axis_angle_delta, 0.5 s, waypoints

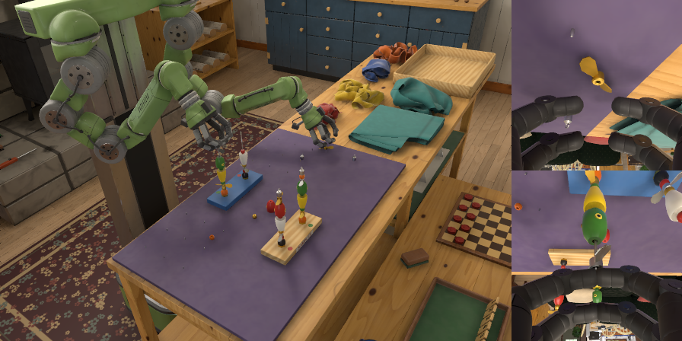R 423 -46 1021, 63 5 -78, -7 100 0, 0, tips 18 -4 128, 18 5 128, -18 5 130, -18 -5 130. L 555 388 849, 61 16 -78, -26 97 0, 23, tips 18 20 131, 18 -20 131, -18 -20 131, -18 19 130. Base. Camera 1180 -847 1679, -52 64 -57, 81 59 -7

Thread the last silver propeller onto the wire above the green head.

right position: 0.0 0.0 0.1; rotation: -0.98 0.10 0.14 0.4; gripper: 0.2; thumb: 0.0 -0.5 0.2; index: 0.0 0.5 0.2; middle: 0.0 0.5 0.1; ring: 0.0 -0.5 0.1
left position: 0.1 0.0 0.0; rotation: 0.22 0.98 0.05 0.1; gripper: 2.4; thumb: 0.0 0.1 0.0; index: 0.0 0.0 0.0; middle: 0.0 0.0 0.0; ring: 0.0 0.0 0.0
base: 0.0 0.0 0.0
